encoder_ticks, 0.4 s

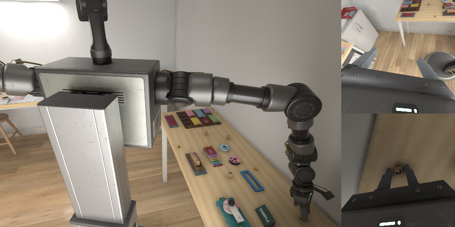R joints 49 93 -131 78 -18 -4 30, 33 -801 829, -20 -28 -94, -82 57 0, 36. L joints 66 126 -71 128 -29 35 -134, 309 497 1218, 60 -52 -61, -80 -47 -39, 110. Torso joints 849. Base. Camera -548 -306 1561, 88 12 -46, 13 -99 1
2602,3102,561,2936,1838,2005,2394,36,2799,3483,1235,3500,1716,2446,522,110,849,0,0,2048

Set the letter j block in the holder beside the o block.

2600,3097,557,2933,1842,2006,2399,0,2799,3484,1235,3500,1717,2446,522,110,849,0,0,2048
